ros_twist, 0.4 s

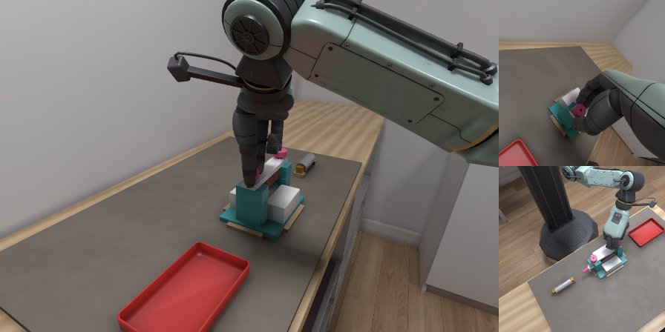R 716 15 128, 0 0 -100, 36 -93 0, 34, tips 19 30 148, 31 82 149, 8 82 150, -13 48 80. Camera 522 415 334, 41 -82 -41, -89 -46 2

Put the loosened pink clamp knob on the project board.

twist: {linear: {x: 0.001, y: 0.000, z: 0.001}, angular: {x: 0.00, y: 0.00, z: 0.00}}
gripper: {position: 0.031}
thumb: {thumb_x: 0.000, thumb_y: 0.007, thumb_z: 0.000}
index: {index_x: 0.000, index_y: -0.004, index_z: 0.000}
middle: {middle_x: 0.000, middle_y: -0.008, middle_z: 0.000}
ring: {ring_x: 0.000, ring_y: 0.000, ring_z: 0.000}
